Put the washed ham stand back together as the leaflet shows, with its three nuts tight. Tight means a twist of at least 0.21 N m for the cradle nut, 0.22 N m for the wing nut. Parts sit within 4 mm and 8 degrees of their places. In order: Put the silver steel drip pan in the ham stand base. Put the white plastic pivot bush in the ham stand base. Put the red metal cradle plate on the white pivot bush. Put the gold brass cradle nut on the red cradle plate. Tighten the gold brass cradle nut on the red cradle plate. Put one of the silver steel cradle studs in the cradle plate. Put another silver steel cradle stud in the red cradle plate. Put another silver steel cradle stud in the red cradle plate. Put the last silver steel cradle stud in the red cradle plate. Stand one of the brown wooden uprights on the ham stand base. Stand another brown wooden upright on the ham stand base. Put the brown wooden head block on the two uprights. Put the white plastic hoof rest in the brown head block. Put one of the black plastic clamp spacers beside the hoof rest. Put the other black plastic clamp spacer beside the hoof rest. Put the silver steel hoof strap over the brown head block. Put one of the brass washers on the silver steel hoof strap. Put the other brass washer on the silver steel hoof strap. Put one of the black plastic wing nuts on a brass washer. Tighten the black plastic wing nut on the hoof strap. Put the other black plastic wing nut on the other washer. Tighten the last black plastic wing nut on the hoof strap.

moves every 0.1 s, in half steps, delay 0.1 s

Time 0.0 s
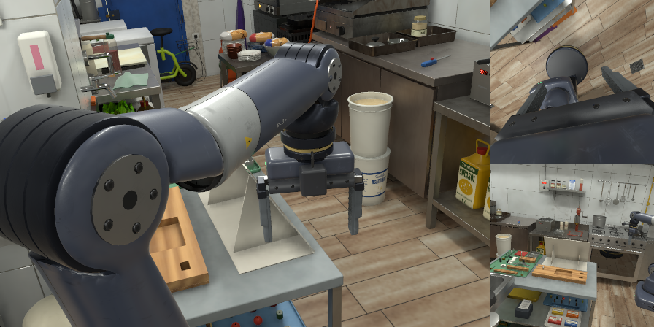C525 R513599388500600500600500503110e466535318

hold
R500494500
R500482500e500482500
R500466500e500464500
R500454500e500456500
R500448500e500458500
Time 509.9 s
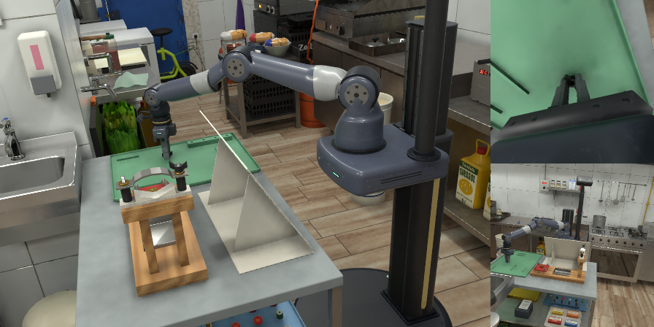C525 R416675635500600500504500600016e490587606

R505472496500498500500
R506464489500494500500
R512452473500486500500
R518438457500476500500
R525432438500466500500
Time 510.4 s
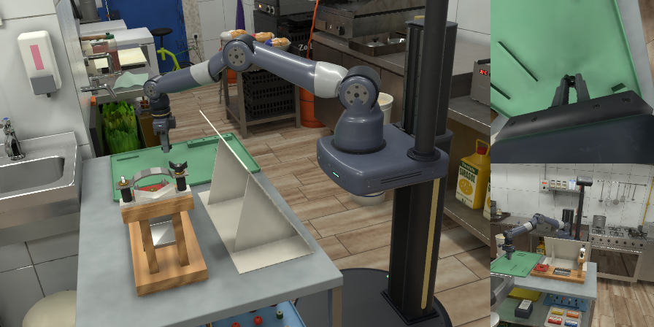C525 R418665631499600500496500600016e492578604

R529430423499460498500
R532426415499454498500
R534424410500452500500
R536424409500452500500
R535426412499452498500
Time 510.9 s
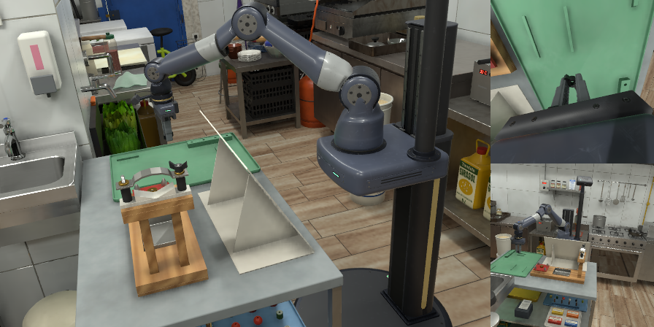C525 R425646609499600500457499590016e500554592

R535426412499452498500
R533430413499452498500
R534434410500450500500
R537440407500450500500
R539450401499446498500
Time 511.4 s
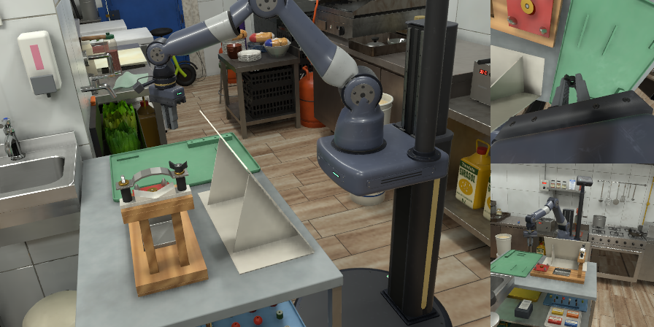C525 R434627584499600500420499560016e512538579

R538462399499444498500
R537472398500444500500
R540474394500442500500
R540476394500442500500
R538478395499444498500
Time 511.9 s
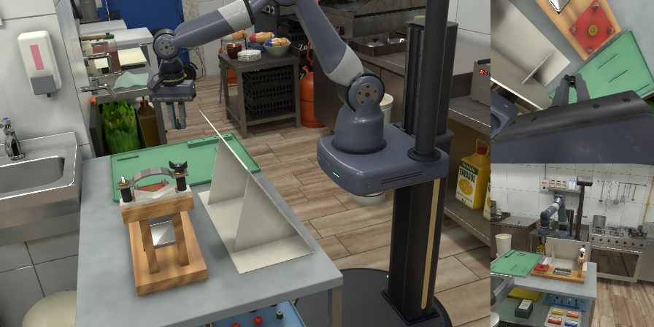C525 R443618558500600500401500515016e523530567

R538478395499444498500
R538476395498442501500
R540476394498442501500
R539478397500442500500
R538476395500442500500
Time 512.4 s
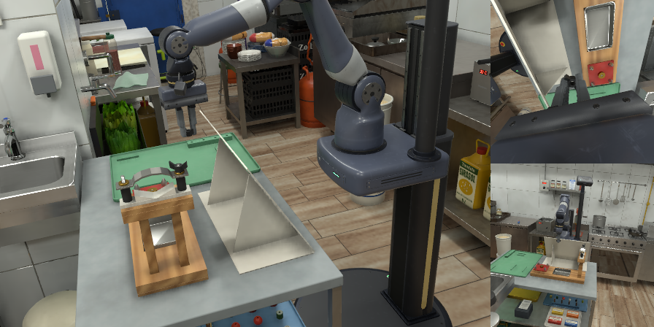C525 R455612526500600500410500456016e530527557

R539476397499444498500
R540476394499442498500
R540478394498442501500
R539478397498442501500
R539476397500442500500
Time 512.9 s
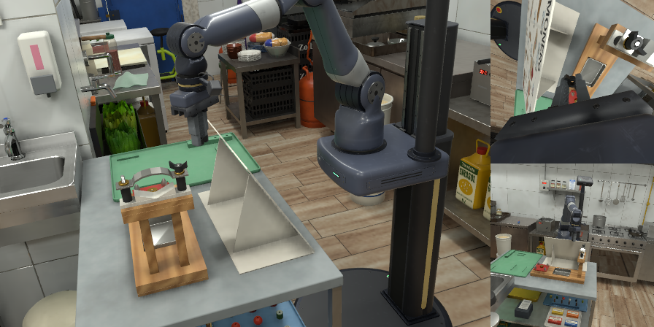C525 R465606496500600500447500415016e533529545

R539476397500442500500
R537476398499444498500
R538478399499444498500
R536480405498448501500
R533480413498452501500
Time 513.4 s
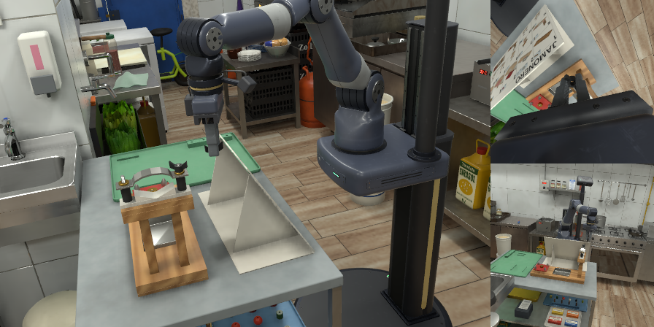C525 R475600467500600501500501400016e533536530

R529482428500458500500
R523486444500466500500
R519490459497476499500
R512492473497484499500
R507494486500490500500
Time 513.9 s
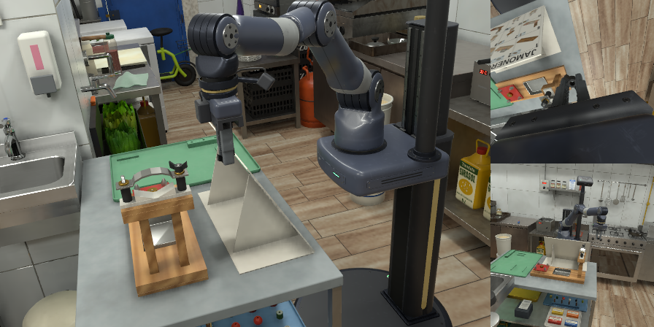C525 R481596449500600500532500405016e532547518

hold
R503498501
hold
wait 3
R500498504
R501498506
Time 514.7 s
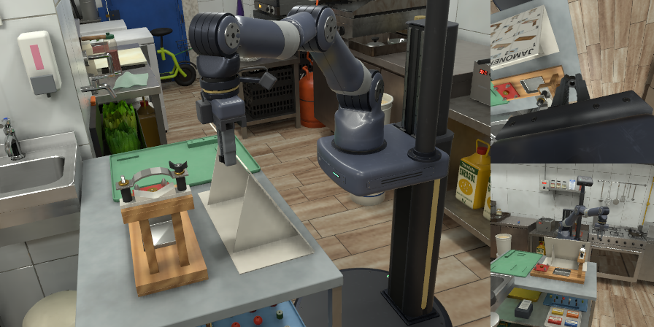C525 R482596448500600500535500406016e532549515

R501498506
hold
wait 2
B500504500
B499512500
B499522500
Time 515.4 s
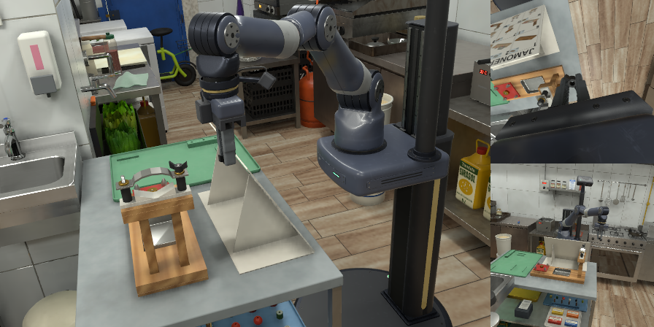C525 R481596448500600500535500406016e532549515

B499531501
B498540501
B497547501
B497553501
B497558501
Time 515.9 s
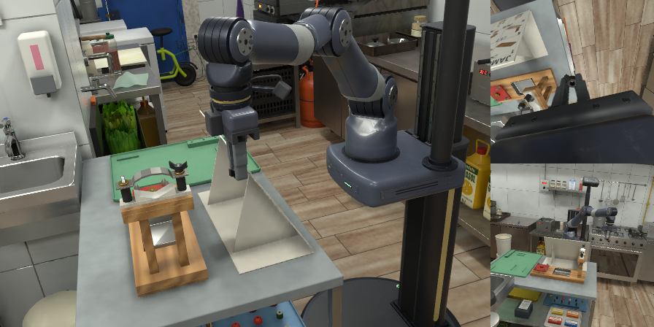C525 R487596433500600500535500406016e538549497

B497563501
B497565501
B497567501
B497568501
B497568501
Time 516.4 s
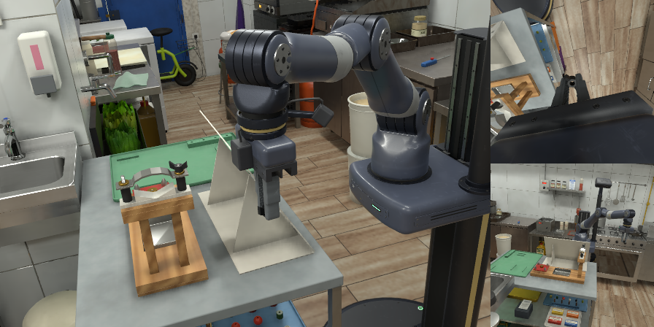C525 R498596400500600500535500406016e549549464

B497566502
B497560502
B497556501
B497549500
B498542501
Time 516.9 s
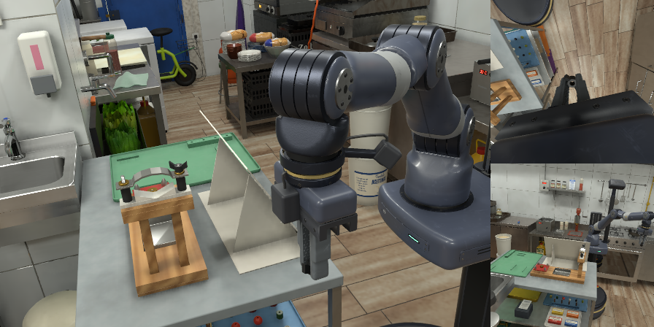C525 R511596363500600500536500407016e560548431

B498536501
B499526500
B499517500
B499508500
hold
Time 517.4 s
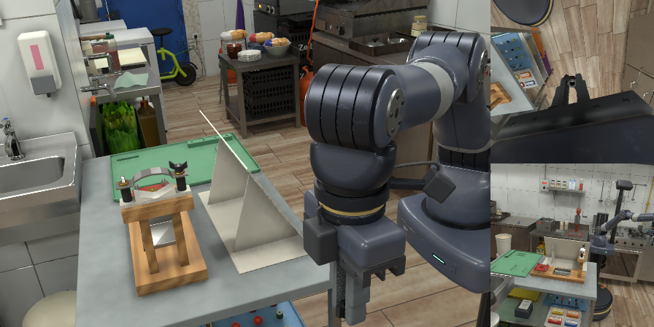C525 R516596346500600500536500407016e566548415

hold
hold
hold
B500501499
B500503495
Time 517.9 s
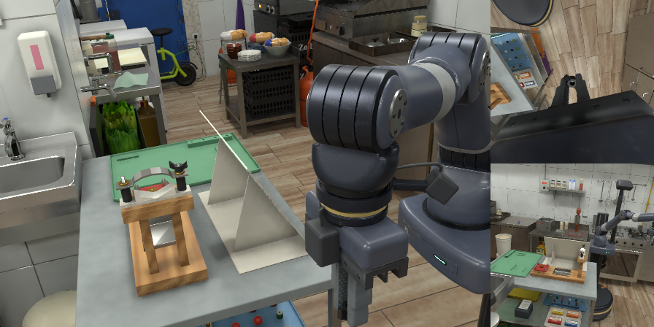C525 R517596346500600500536500407016e566549414

B500507488
B501512480
R501498502 B501516473
B501519466
B501524458
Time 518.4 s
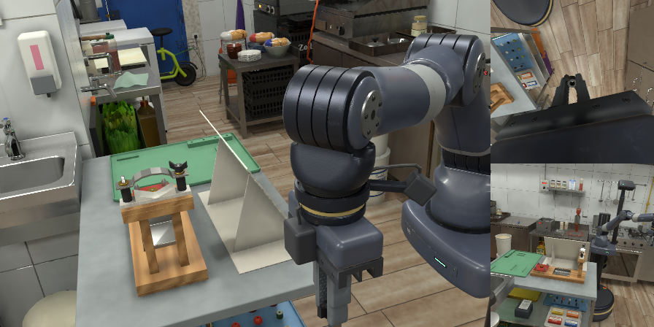C525 R510596347500600500531500405016e564549412

B502527453
B503531446
B503534441
B503536437
B503539433
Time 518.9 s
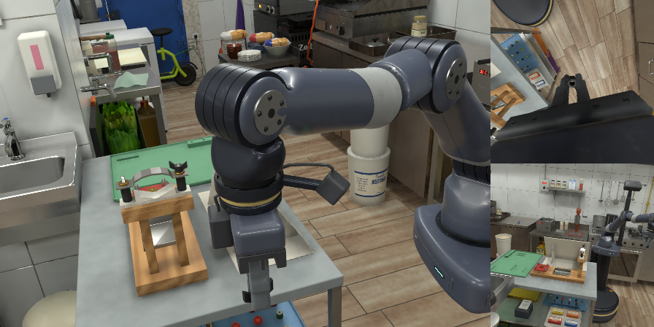C525 R490596356500600500512500401016e555549409

B504541429
B505544423
B505545422
B504546420
B505547418
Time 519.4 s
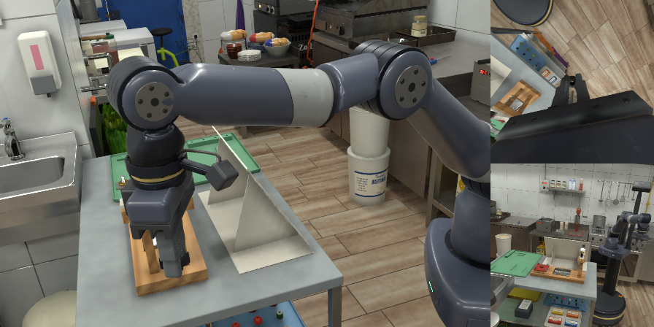C525 R464596374500600500484500401016e541549407

B505547418
B505546419
B505547417
B505547418
B505546420
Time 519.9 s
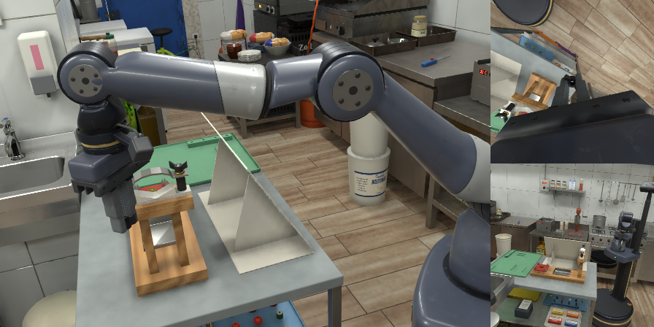C525 R444596399500600500457500410016e526549410

B504543425
B504541429
B504539432
B503537436
B502534441
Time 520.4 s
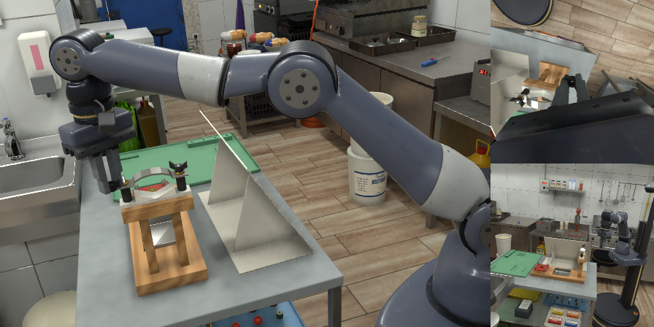C525 R431596433500600500431500428016e514548417

B502531446
B502527452
B502524459
B502520465
B501516473
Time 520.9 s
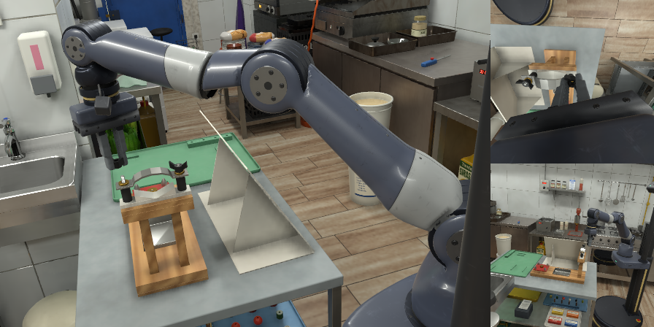C525 R429596454500600500418500442016e506548423

B500512479
B500508486
hold
hold
hold
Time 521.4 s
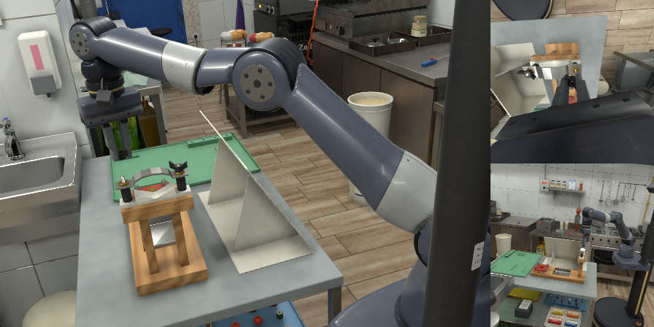C525 R429596463500600500414500449016e504548426

hold
hold
R504504498
R506512499
R506518499
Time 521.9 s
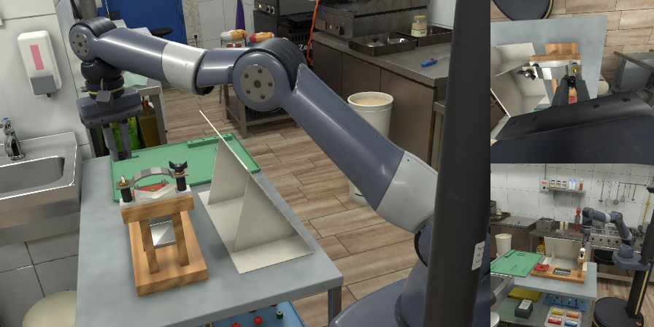C525 R429596463500600500414500449016e504548425

R506522499
R508526499
R508524499503502501500
R506518499
R504510498
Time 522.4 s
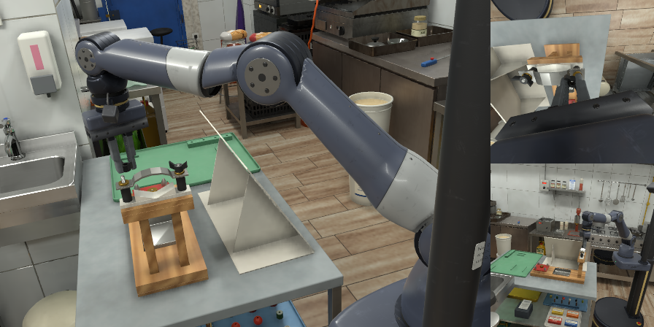C525 R430603463500600501414500450016e506546425

R504504498
hold
hold
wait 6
R500496500
R496494502498500501500
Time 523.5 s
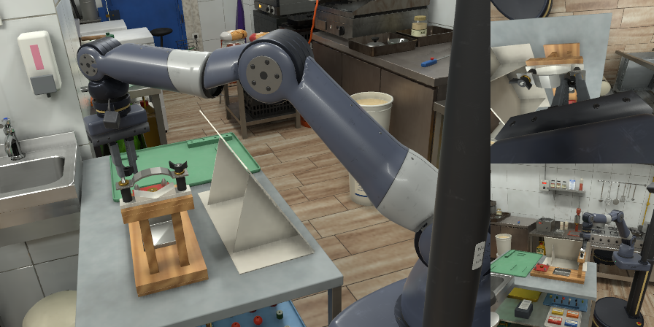C525 R430605463500600501413500450016e507545424

R492494501
R490494502498500501500
R492492501497500499500
R495492502498500501500
hold
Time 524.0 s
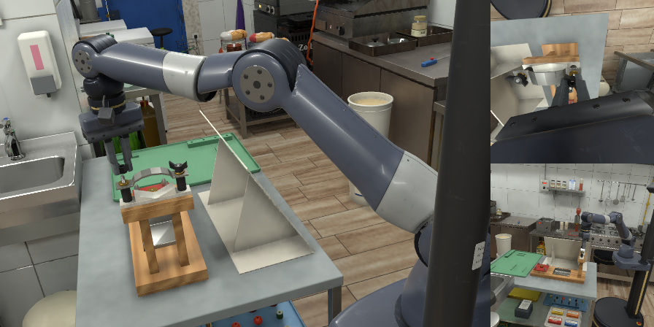C525 R428604464500600500413500450016e504550426

hold
hold
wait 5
R502500499
R502502499
R503506501497500499500
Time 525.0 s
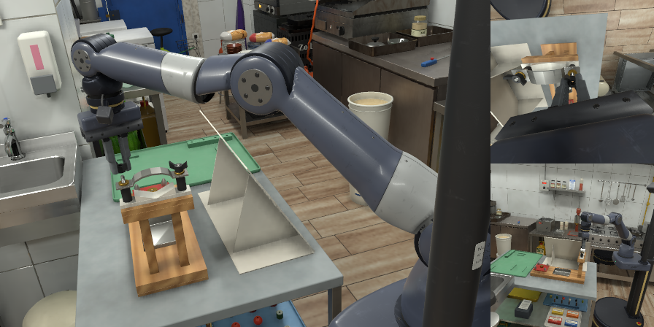C525 R427603464499600499413499450016e503550426

R503508501
R503510501
R502508499
R502508499
R504508498
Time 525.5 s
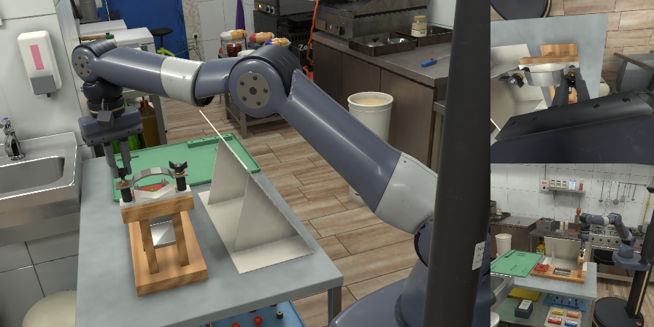C525 R427606464500600498413499450016e503551427

R504510498
R504508498
R502510499
R502510499
R502514499
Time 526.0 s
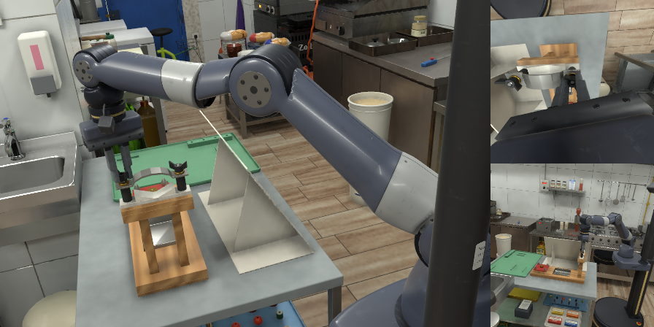C525 R427608464500600498413499450016e503551427

R502498499500500500500
hold
hold
hold
hold
hold
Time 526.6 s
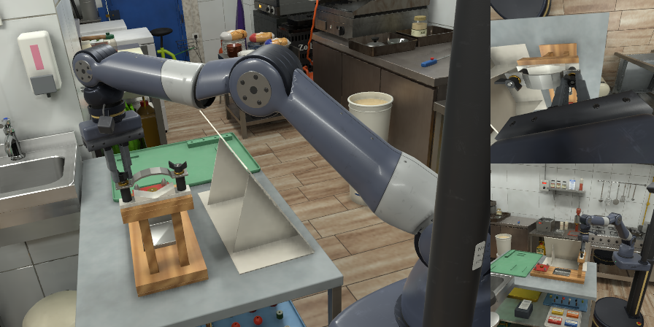C525 R427608464500600498413499450016e503551427

R504498500500542500500
R504498500500586500500
R504498498500602500500
R502498499499602498500
R502498499499602498500
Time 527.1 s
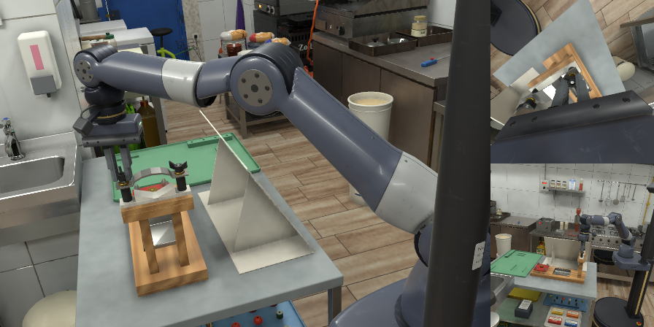C525 R427608464499600499400500509016e503550426

R504498498499602498500
R505498498499602498500
R504498498499602498500
R504498498499602498500
R504498498499602498500
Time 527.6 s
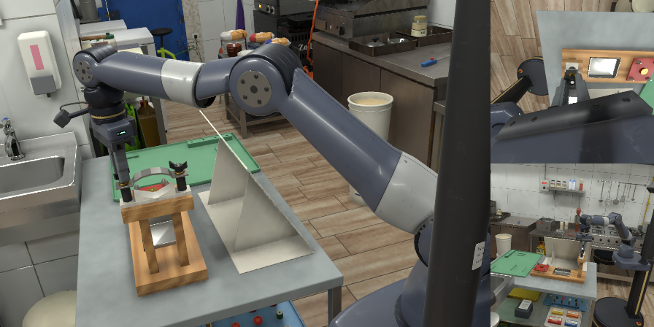C525 R427608464500600499452501588016e503551427

R504498498500602500500
R504498498500602500500
R504498498497602499500
R504498498497604499500
R504498498500602500500
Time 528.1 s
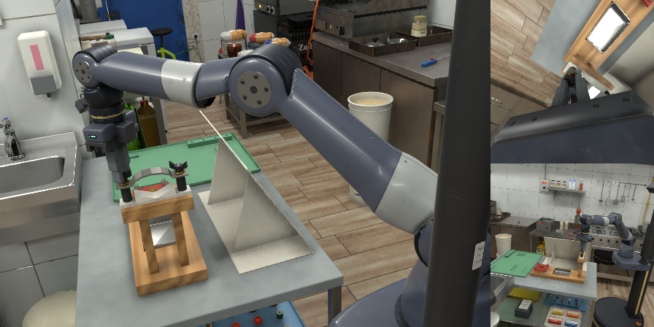C525 R427608464500600499546501589016e503551427

R504498498500604500500
R504498498498602501500
R502498499498602501500
R502498499500602500500
R504498498500604500500
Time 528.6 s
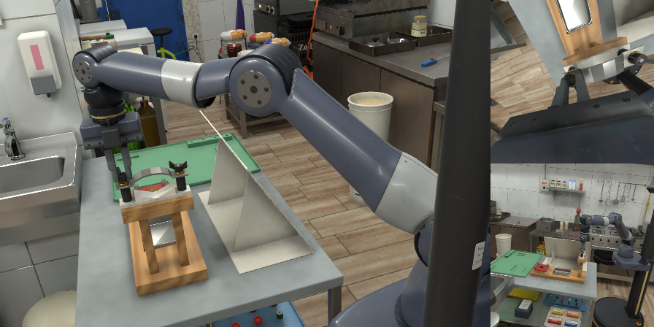C525 R427608464500600499599500511016e503551427

R504498498498602501500
R504498498498602501500
R504498498499602498500
R504498498499602498500
R502498499500604500500
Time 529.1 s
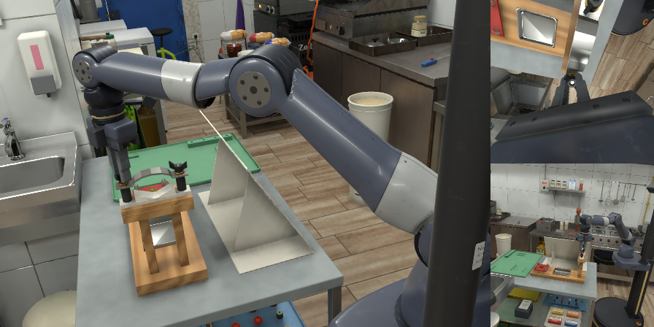C525 R427608464500600499565499424016e503551427

R504498498500602500500
R504498498499600498500
R502498499499594498500
R502498499500560500500
hold
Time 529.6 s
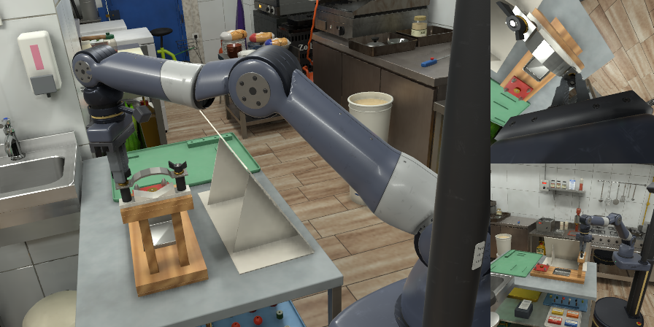C525 R427608464500600498479498402016e502551427

hold
hold
R504496498500500500521
hold
hold
hold
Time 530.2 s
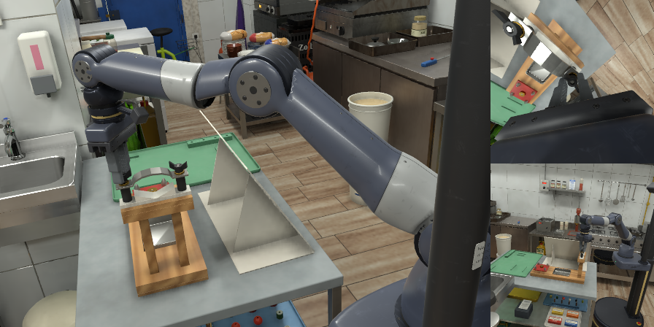C525 R427608464500600499476499403028e503551427

hold
hold
R504486498500474500500
R504464498500428500500
R504462498501396502500
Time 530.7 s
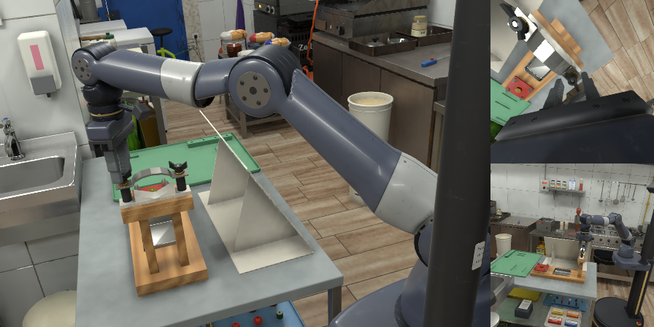C525 R427606464501600499491499400037e503551427

R504480498499384503500
R504494498500384500500
R503498501500384500500
R502498499501384502500
R504498500501384502500
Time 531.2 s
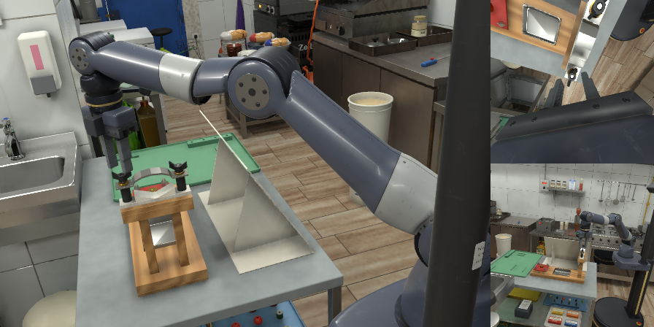C525 R427602464500600499585499447037e502552427

R504496498500384500500
R502498499500382500500
R502500499501384502500
R504498498501382502500
R504498498500384500500
